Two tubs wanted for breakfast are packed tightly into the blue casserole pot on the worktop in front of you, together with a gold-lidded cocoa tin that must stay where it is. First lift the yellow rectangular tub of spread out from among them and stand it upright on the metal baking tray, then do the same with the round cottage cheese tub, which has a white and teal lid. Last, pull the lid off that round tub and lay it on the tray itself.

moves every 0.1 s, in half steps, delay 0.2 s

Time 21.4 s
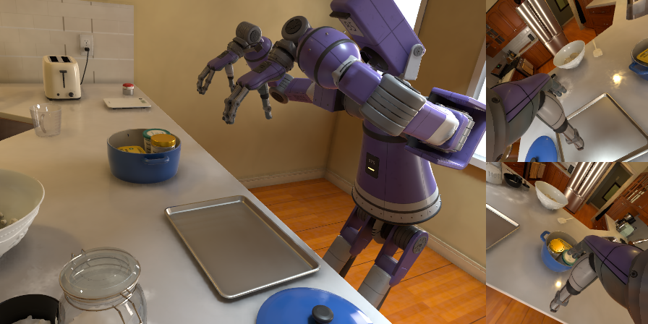C523 R487580583500600500412500453096t515488623i521606624m504606625r487607622e550582630 L510570478500600500588500547096t515512623i521394624m504394625r487393622e576544432

hold
R498500501
R494502502497502500500
R486504505496502501500
R477508509493504500500e490514490
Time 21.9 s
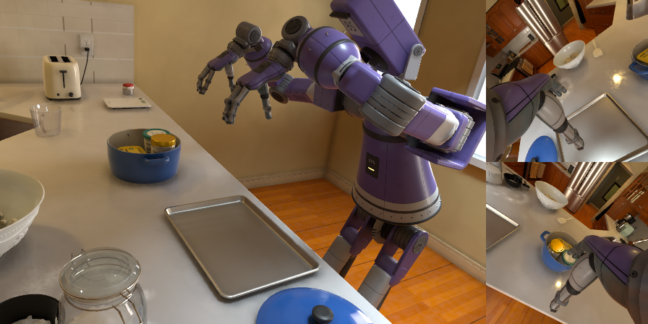C523 R487580583500600500412500453096t515488623i521606624m504606625r487607622e550582630 L510570478500600500588500547096t515512623i521394624m504394625r487393622e576544432

R469510512492506499500e488522487
R461516514489506498500e485522483
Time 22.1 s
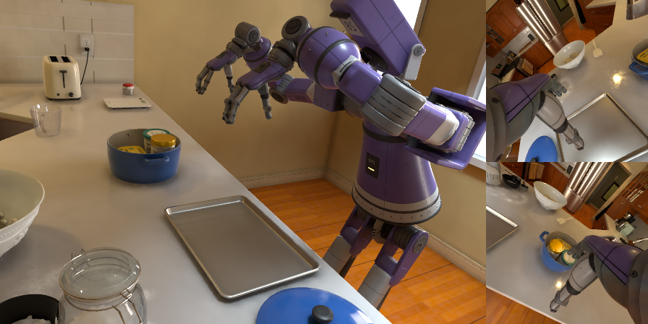C523 R486581584500600498411499454096t515488623i521606624m504606625r487607622e550582630 L510570478500600500588500547096t515512623i521394624m504394625r487393622e576544432

R452520513486506498500e483524480
R447526509486508498500e477528475
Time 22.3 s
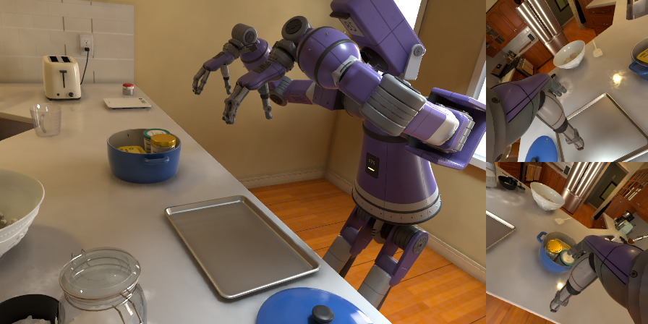C523 R482582585500600495410498456096t515488623i521606624m504606625r487607622e548585628 L510570479500600500588500547096t515512623i521394624m504394625r487393622e576544432

R438532503486508498500e469528468
R435534496486504498500e466526463
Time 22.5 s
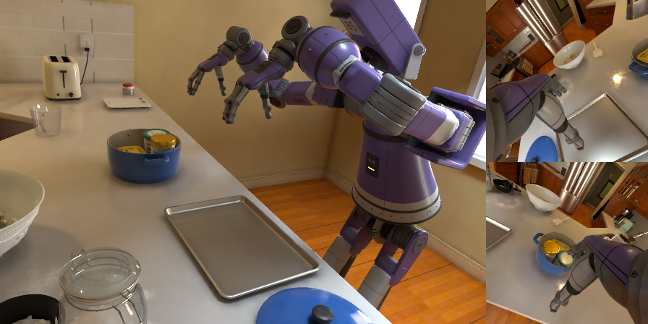C523 R477584586501599490409497458096t515488623i521606624m504606625r487607622e547587626 L510570479500600500588500547096t515512623i521394624m504394625r487393622e576544432

R432536488489502498500e461520457
R428538476490502497500e456516450
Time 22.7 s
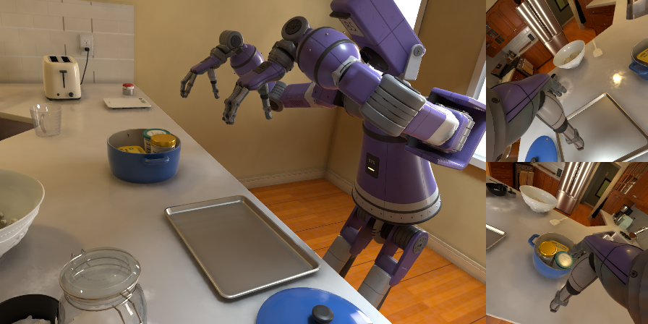C523 R471587586502599484408496461096t515488623i521606624m504606625r487607622e543590623 L510570478500600500588500547096t515512623i521394624m504394625r487393622e576544432

R430534465493500498500e454508447
R430530455499498498500e451500444
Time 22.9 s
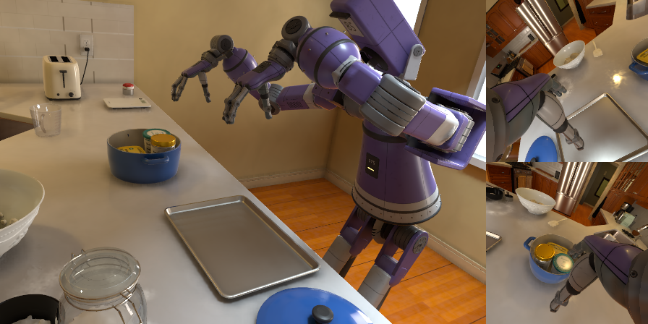C523 R463591585504598479408496462096t515488623i521606624m504606625r487607622e539592618 L510570479500600500588500547096t515512623i521394624m504394625r487393622e576544432

R431522446503496500500
R436514443506496501500
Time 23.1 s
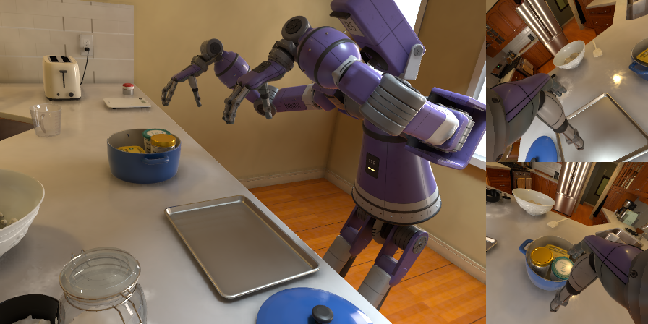C523 R456595581506597476408496462096t515488623i521606624m504606625r487607622e534593612 L510570479500600500588500547096t515512623i521394624m504394625r487393622e576544432

R440504442507494502500
R446496443511494505500
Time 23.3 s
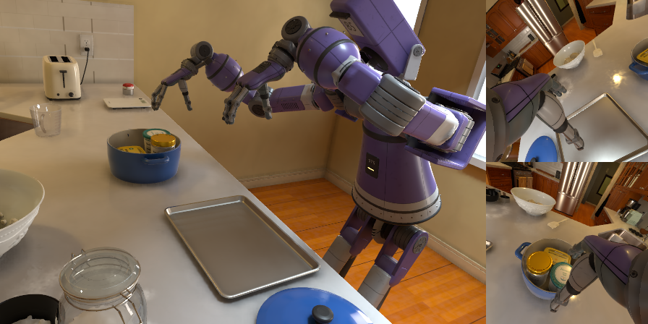C523 R448598575507597477408497460096t515488623i521606624m504606625r487607622e528591606 L510570479500600500588500547096t515512623i521394624m504394625r487393622e576544432

R451488447514494505500e465460449
R459480454515494507500e471454457
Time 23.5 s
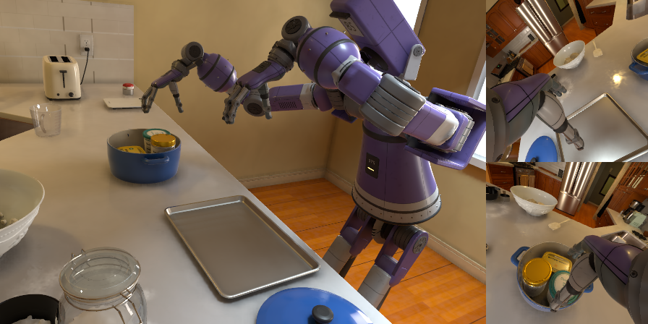C523 R442599569507598480409498458096t515488623i521606624m504606625r487607622e523588599 L510570479500600500588500547096t515512623i521394624m504394625r487393622e576544432

R464476462515496507500e478456459
R470474470513496508500e481460464
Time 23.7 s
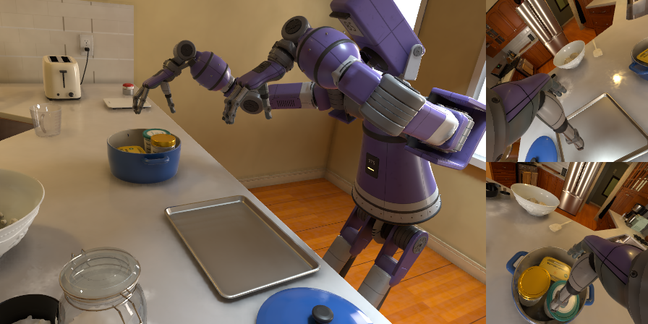C523 R436598563507599485410499456096t515488623i521606624m504606625r487607622e518584593 L510570478500600500588500547096t515512623i521394624m504394625r487393622e576544432

R476474478512498506500e485466469
R481474484512498506500e489470475
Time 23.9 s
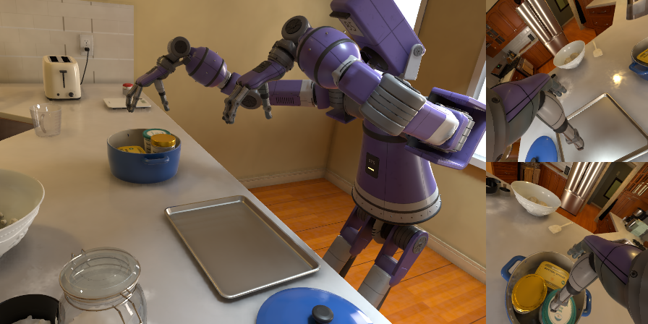C523 R432595559505599491411500454096t515488623i521606624m504606625r487607622e516579588 L510570479500600500588500547096t515512623i521394624m504394625r487393622e576544432

R486480488509498506500e493478483
R492486493505500504500
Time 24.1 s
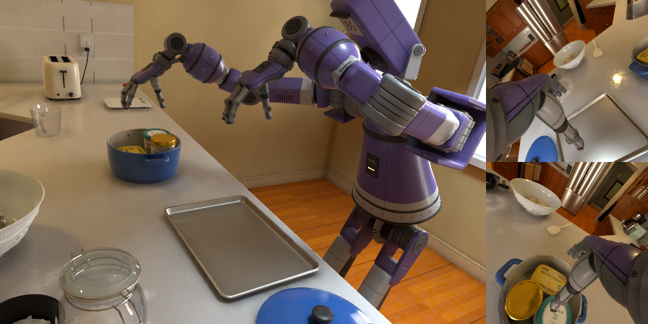C523 R429592557503600495412500453096t515488623i521606624m504606625r487607622e514574584 L510570478500600500588500547096t515512623i521394624m504394625r487393622e576544432

R498496497
hold
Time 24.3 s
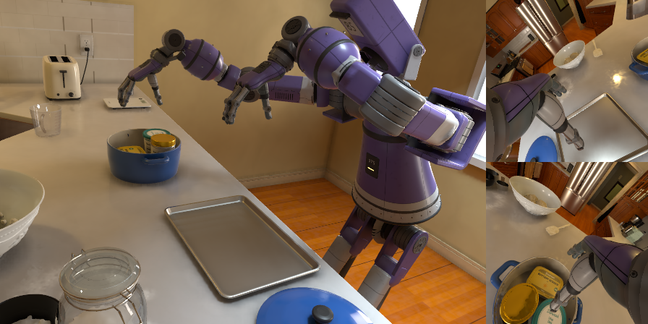C523 R428590556501600499412500452096t515488623i521606624m504606625r487607622e513572582 L510570478500600500588500547096t515512623i521394624m504394625r487393622e576544432

R500500500
hold
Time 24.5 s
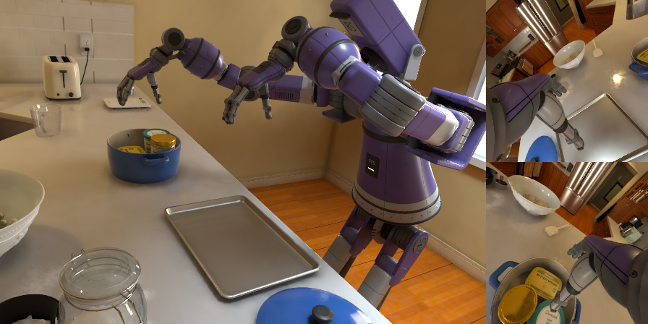C523 R427589555500600500412500453096t515488623i521606624m504606625r487607622e513571581 L510570478500600500588500547096t515512623i521394624m504394625r487393622e576544432

hold
R486524495t500503501i500499501m500499500r500498500
R472550488t500508502i500496501m500498500
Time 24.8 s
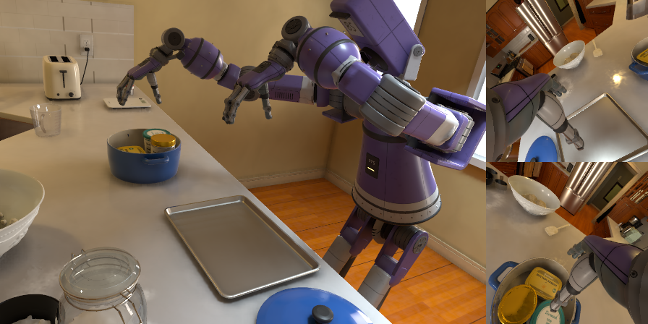C523 R427589555500600500412500453096t515488623i521606624m504606625r487607622e513571581 L510570478500600500588500547096t515512623i521394624m504394625r487393622e576544432

R469570485t500504501i500498501r500499500
R473574487501500502500t500498499i500501500
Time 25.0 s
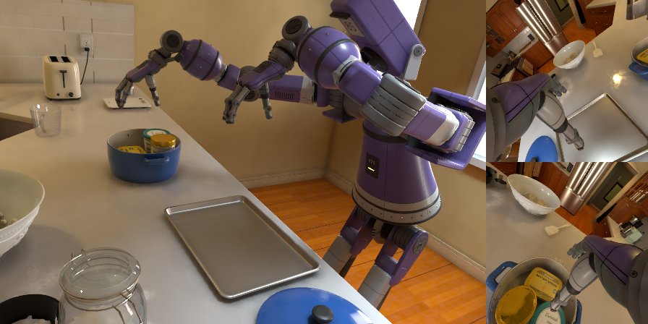C523 R425593554500600500412500453096t515490624i521604625m504606625r488605622e513571580 L510570479500600500588500547096t515512623i521394624m504394625r487393622e576544432

R484568495
R493548498
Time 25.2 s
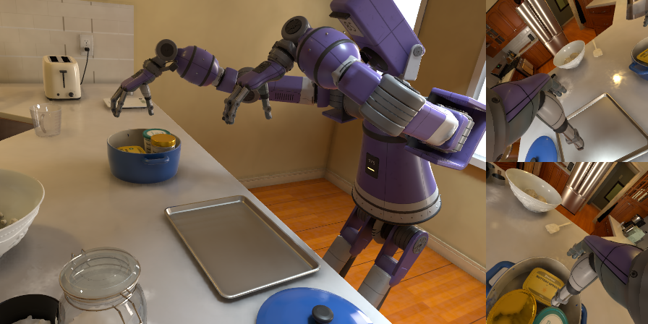C523 R422601553501600500412500453095t515493625i521603625m504605625r488605622e512572577 L510570478500600500588500547096t515512623i521394624m504394625r487393622e576544432

R497526500t500499500
R500508500
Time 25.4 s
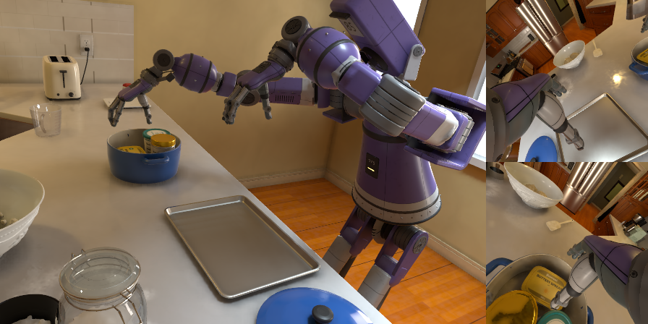C523 R421607552500600500412500453096t515490623i521604625m504605625r488605622e512574575 L510570478500600500588500547096t515512623i521394624m504394625r487393622e576544432

hold
hold
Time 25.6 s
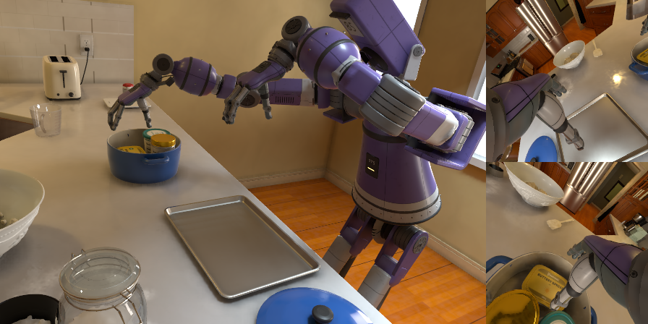C523 R420609552500600500412500453096t515489623i521604625m504605625r488605622e512575575 L510570479500600500588500547096t515512623i521394624m504394625r487393622e576544432

R501514502500498500500
R504532502
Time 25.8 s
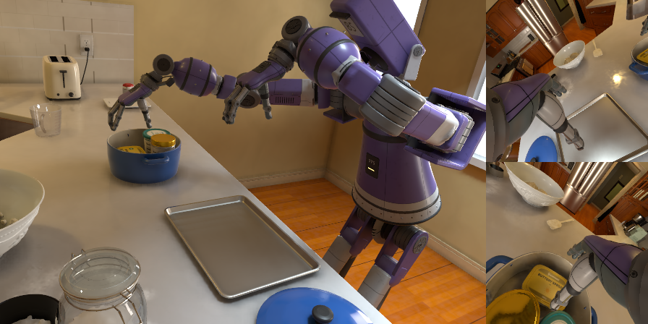C523 R421609552500600500412500453096t515489623i521604625m504605625r488605622e512576575 L510570478500600500588500547096t515512623i521394624m504394625r487393622e576544432

R502548503500498500500
R500554503
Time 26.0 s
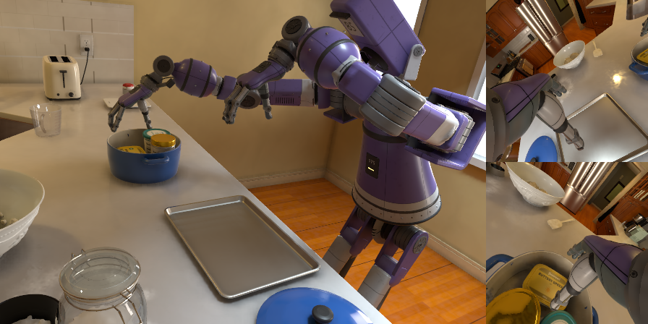C523 R421612552500600500412500452096t515489623i521604625m504605625r488605622e512576575 L510570478500600500588500547096t515512623i521394624m504394625r487393622e576544432

R500556500
R500556497
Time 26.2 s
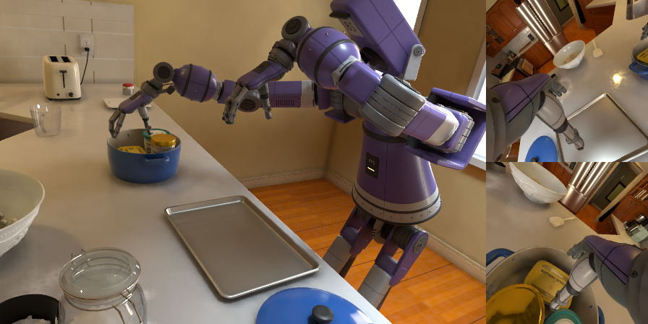C523 R421617553500600500413500451096t515489624i521604625m504605625r488605622e513579576 L510570479500600500588500547096t515512623i521394624m504394625r487393622e576544432

R499550498
R500542500
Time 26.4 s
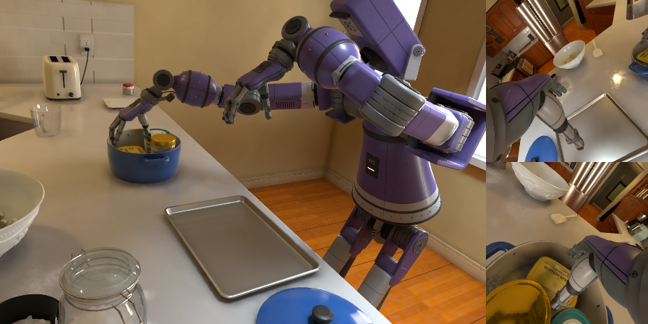C523 R421623553500600500413500451096t515489624i521604625m504605625r488605622e513582576 L510570478500600500588500547096t515512623i521394624m504394625r487393622e576544432

R500532500
R500526500
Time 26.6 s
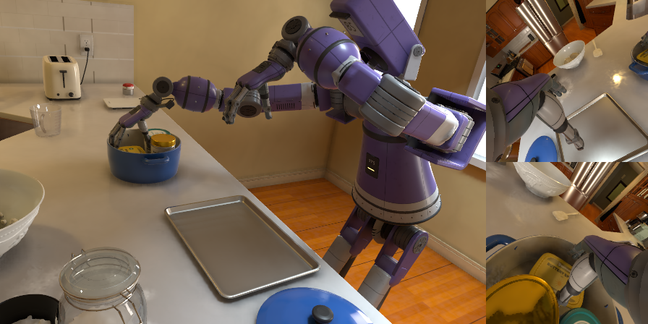C523 R421629552500600500413500451096t515489624i521604625m504604625r488605622e514584575 L510570478500600500588500547096t515512623i521394624m504394625r487393622e576544432

R500522500
R500522500
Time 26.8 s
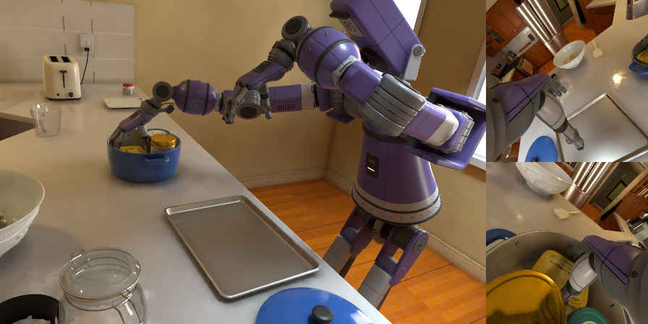C523 R421632552500600500413500451096t515489624i521604625m504604625r488605622e514585575 L510570479500600500588500547096t515512623i521394624m504394625r487393622e576544432

R500512500
hold
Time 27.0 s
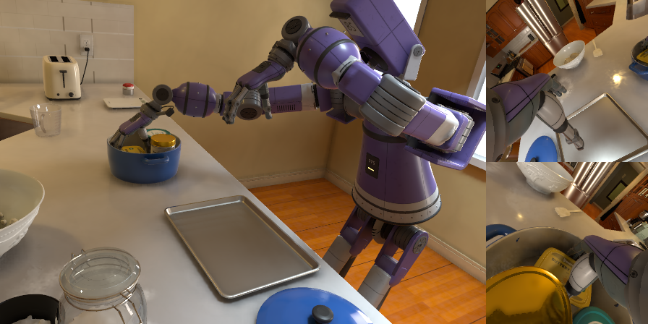C523 R421634552500600500413500451096t515489624i521604625m504604625r488605622e514586574 L510570478500600500588500547096t515512623i521394624m504394625r487393622e576544432

hold
Rt500508501i500495501m500495500r500495500
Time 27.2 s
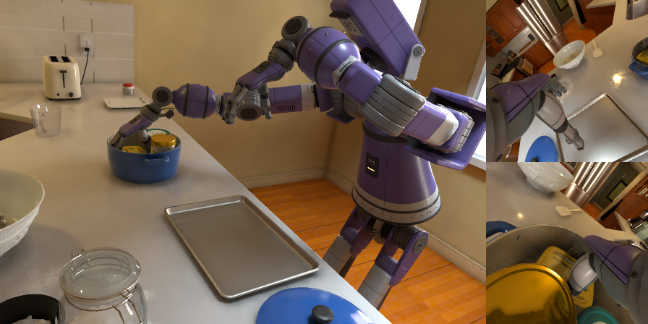C523 R421635552500600500413500451096t515489623i521604625m504604625r488605622e514586574 L510570478500600500588500547096t515512623i521394624m504394625r487393622e576544432

Rt500514501i500489501m500489500r500489500
Rt500507501i500487500m500488500r500488500
Rt500506501i500498501m500500501r500496500
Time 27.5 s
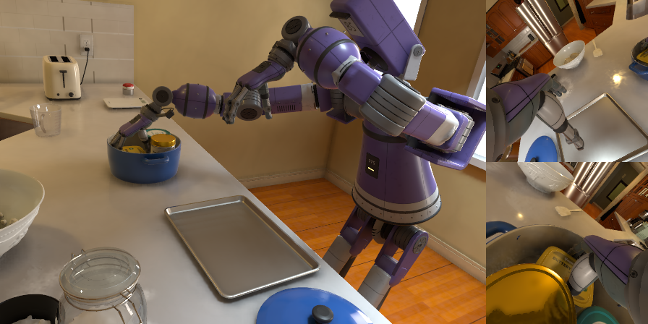C523 R421635553500600500413500451096t515491624i521603625m504603625r488604622e514586574 L510570478500600500588500547096t515512623i521394624m504394625r487393622e576544432

Rt500520502i500493502m500501500r500498500
Rt501536501i499486503m500496500r500497500
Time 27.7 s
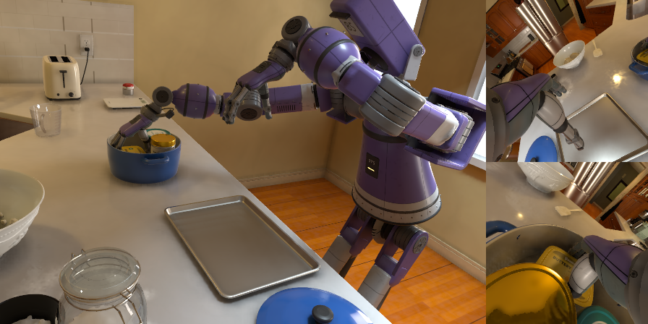C523 R421636553500600500413500451086t515495624i521597625m504595625r488596622e514586574 L510570479500600500588500547096t515512623i521394624m504394625r487393622e576544432

R500500500t501538500i499479503m500492500r500495501
Rt501538498i499476501m500491499r500494501
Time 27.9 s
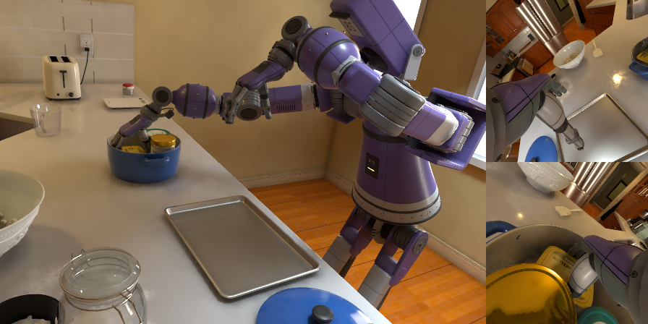C523 R421636553500600500413500451087t515496624i521599626m504597626r487597621e514586574 L510570479500600500588500547096t515512623i521394624m504394625r487393622e576544432

Rt501537498
Rm500492500
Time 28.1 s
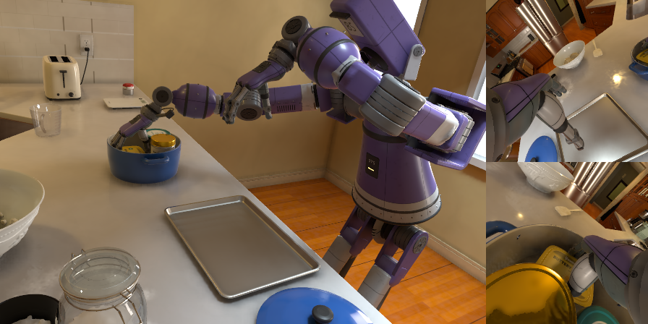C523 R421635553500600500413500451084t516498625i521600626m504595626r487597621e514586574 L510570479500600500588500547096t515512623i521394624m504394625r487393622e576544432

hold
R500490500 L506506488504498502500
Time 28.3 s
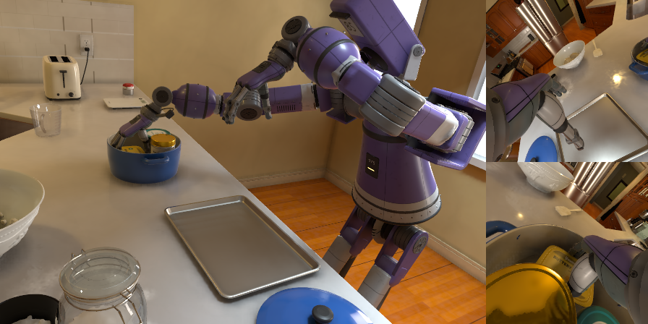C523 R421636553500600500413500451083t516498625i521598625m504595625r487597622e514586574 L510570478500600500588500547096t515512623i521394624m504394625r487393622e576544432

R499478498 L512516466511496509500
R499462498 L520526446519494516500
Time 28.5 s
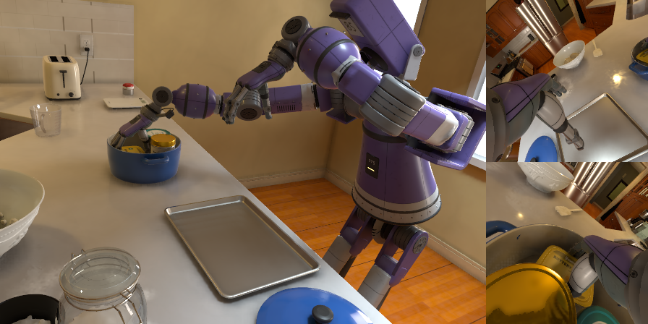C523 R421636553500600500413500451083t516498625i520598625m504595625r487597622e514586574 L510570478500600500588500547096t515512623i521394624m504394625r487393622e576544432

R499448498 L526532431523490518500
R500432500 L530536423527490520500
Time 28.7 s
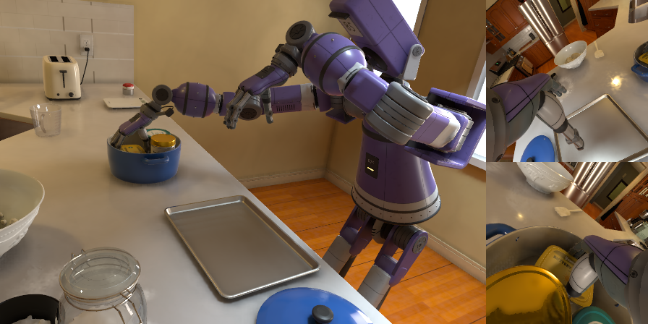C523 R421633553500600500413500451083t516498625i520598625m504595626r487597622e514586574 L511572474495600505587502548096t515512623i521394624m504394625r487393622e578547428

R500418500t499537498r501494501 L531540420528490522500e599560425
R502410499 L531540420527490520500
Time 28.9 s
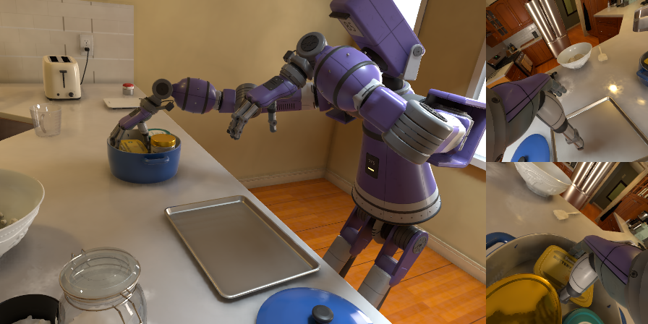C523 R421628552500600500413500451083t516498625i520598625m504595626r487597622e514584575 L514576466487598514585503552096t515512623i521394624m504394625r487393622e585552420

R502404499 L531540420529490519500
R505406494 L530540423527490520500
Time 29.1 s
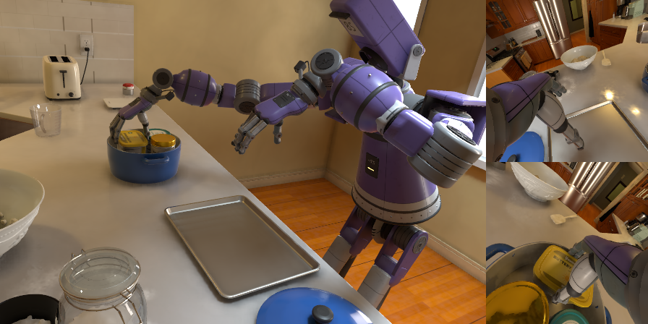C523 R421618552500600500413500451083t516498625i520598625m504595626r487597622e513581575 L517580458479595524583505556096t515512623i521394624m504394625r487393622e596559411

R514408485 L530540423528488522500
R531430465e502498516 L529540422528488522500
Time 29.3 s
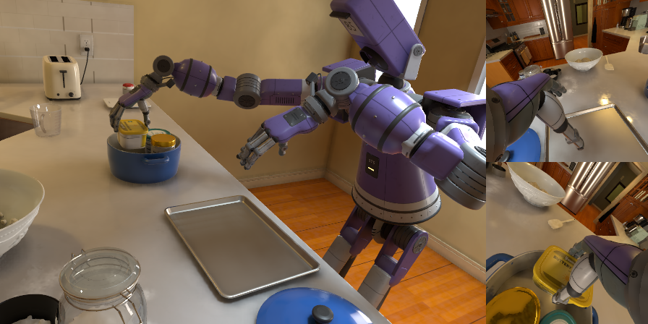C523 R421608552500600500413500451083t515498625i520598625m504595626r487597622e513576575 L520584450471590533580505559096t515512623i521394624m504394625r487393622e608566405

R550464443e509532526 L530540423527490520500
R562490430 L529542422528490522500
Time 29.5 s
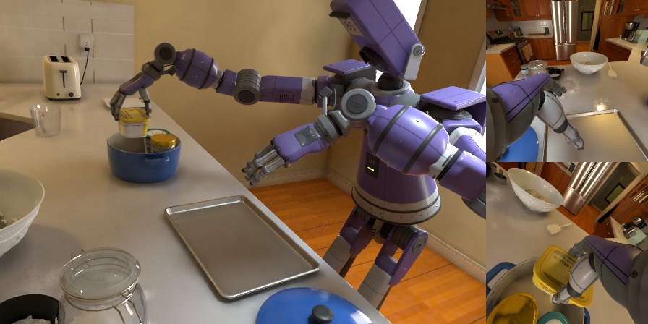C523 R423598550499600500413500451083t515498625i520598625m504595626r487597622e512573575 L523589442462583541577505563096t515512623i521394624m504394625r487393622e621571402

R567500426 L529542422528490522500
R569506425 L527542426527490520500
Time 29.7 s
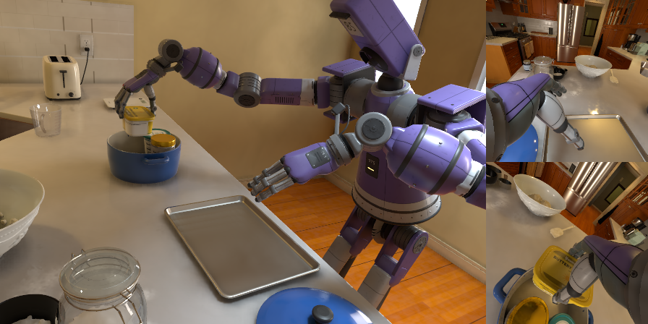C523 R429596543499600500413500451083t515498625i520598625m504595626r487597622e513576578 L526593433454575547575504566096t515512623i521394624m504394625r487393622e633574401

R569506425 L526538431524490519500
R568506423499500498500 L525532439522490516500
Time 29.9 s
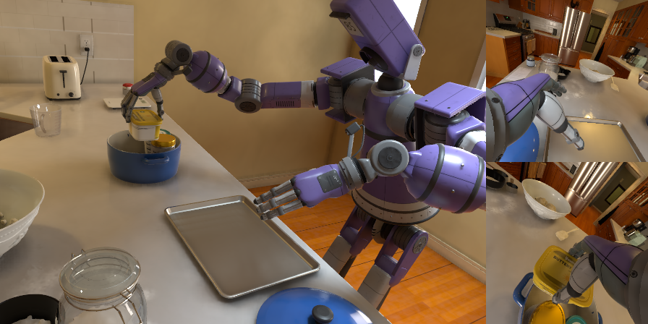C523 R436597535499600501413500451083t515498625i520598625m504595626r487597622e514581580 L529597425447566553572503569096t515512623i521394624m504394625r487393622e644575402

R566506424 L519524454518492514500
R566510424 L510516470511496509500
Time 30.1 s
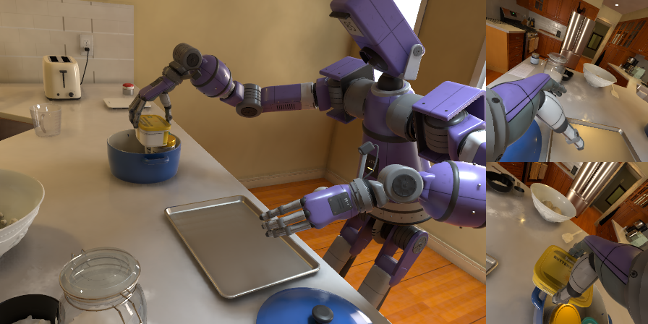C523 R444598527499600501413499452083t515498625i520598625m504595626r487597622e515585580 L532601418440557556569501572096t515512623i521394624m504394625r487393622e651574403

R566512424
R564516426 L500500497
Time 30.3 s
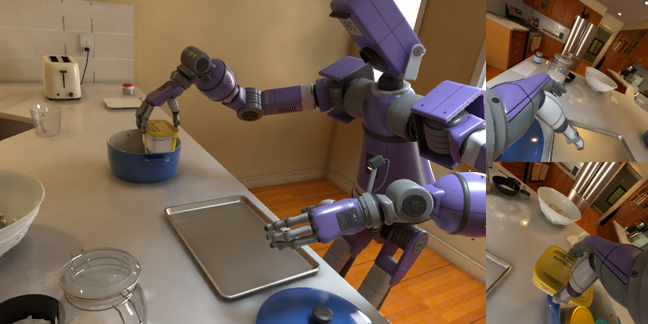C523 R451598518499600500412499452083t515498625i520598625m504595626r487597622e516588578 L533603414436551558567500574096t515512623i521394624m504394625r487393622e655573404

R564522428
R562532430e506524471
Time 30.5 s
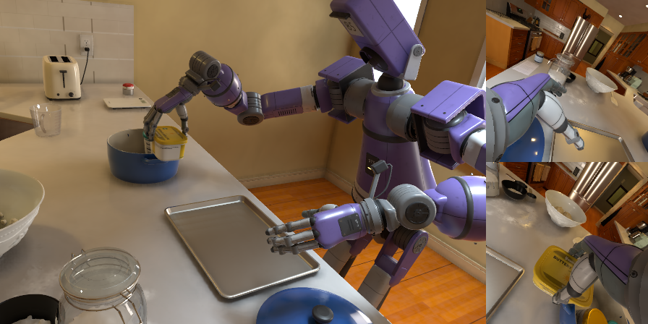C523 R458600510499600500412499452083t515498625i520598625m504595626r487597622e516591575 L533603413436550558567500574096t515512623i521394624m504394625r487393622e655573404

R559538432t501536498i500477502r500495500
R560544433
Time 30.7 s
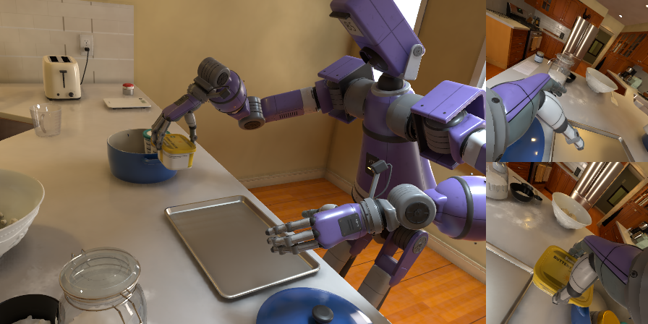C523 R465603502499600500412500452083t515498625i520598625m504595626r487597622e517594571 L533603413436550558567500574096t515512623i521394624m504394625r487393622e655573404

R559544435
R557546436
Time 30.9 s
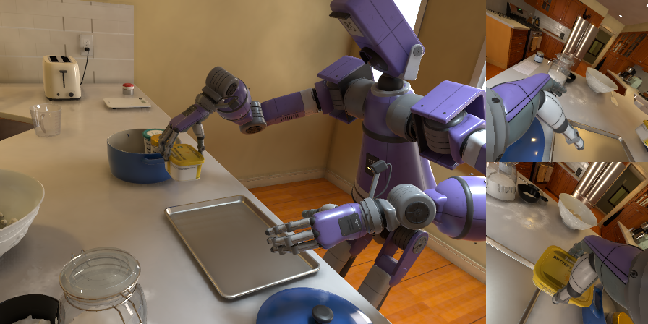C523 R472608495500600500412500452083t515498624i521598625m504595626r487597622e518597568 L533603413436550558567500574096t515512623i521394624m504394625r487393622e655573404

R557546436500502500500m500491500r500494501
R552550442
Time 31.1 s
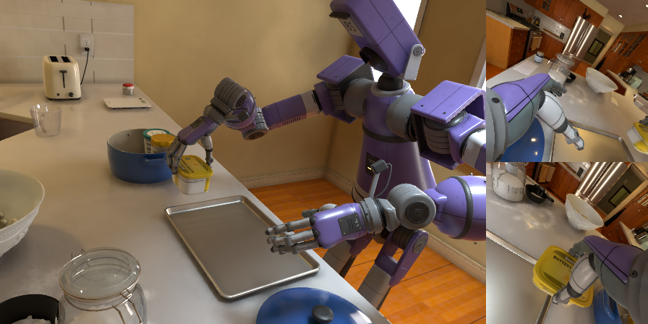C523 R478614488500600500412500452083t515498624i521598625m504595626r487598621e519601564 L533603413436550558567500574096t515512623i521394624m504394625r487393622e655573404

R536554458
R522554476
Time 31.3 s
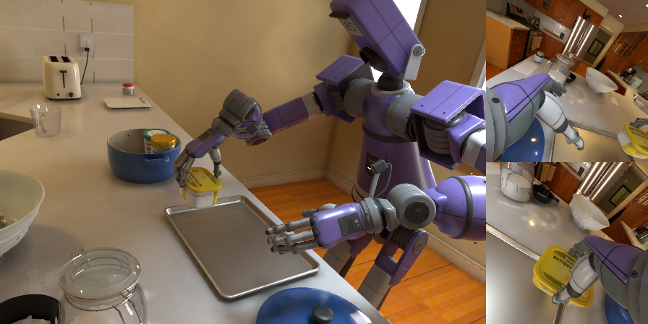C523 R485619481500600500412500452083t515498624i521598625m504595626r487598622e521604559 L533603413436550558567500574096t515512623i521394624m504394625r487393622e655573404

R510544490
R503528498
